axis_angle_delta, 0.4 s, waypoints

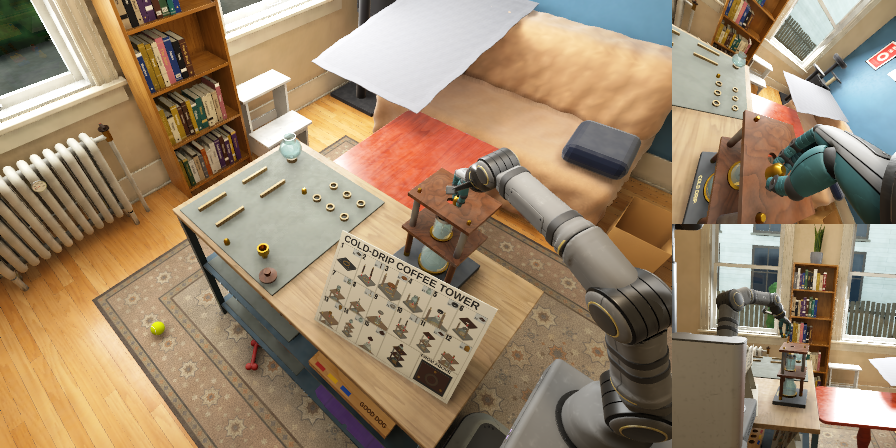R 543 -180 375, -1 0 -100, 69 -72 0, 11, tips 12 26 105, 17 50 106, 4 48 105. Base. Camera 295 515 1063, 45 -48 -75, -73 -68 -1

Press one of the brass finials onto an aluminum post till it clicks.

position: 2.5 -10.3 -0.6; rotation: 0.01 -0.13 0.99 3.6; gripper: 0.0; thumb: 0.2 1.8 -0.6; index: 0.0 -1.3 -0.5; middle: 0.0 -0.4 -0.2
base: 0.0 0.0 0.0
